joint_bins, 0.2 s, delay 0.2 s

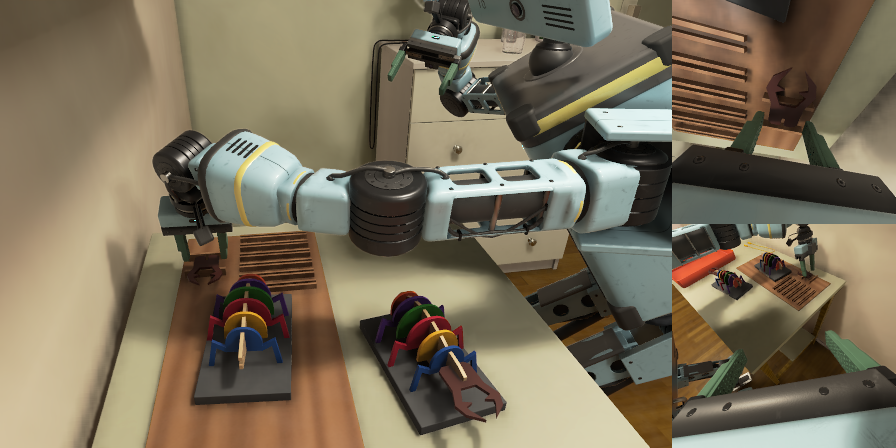R joints 89 57 -7 138 -72 85 0, 382 -186 268, 32 73 -60, 94 -31 13, 110. L joints 123 26 -82 44 98 -82 -54, 722 241 48, 10 -29 -95, 95 32 1, 54. Torso joints 267. Base. Camera 369 927 519, 15 -86 -49, -98 -17 1

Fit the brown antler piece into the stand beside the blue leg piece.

128 128 128 128 128 128 128 255 127 128 128 127 128 129 127 126 128 128 128 128
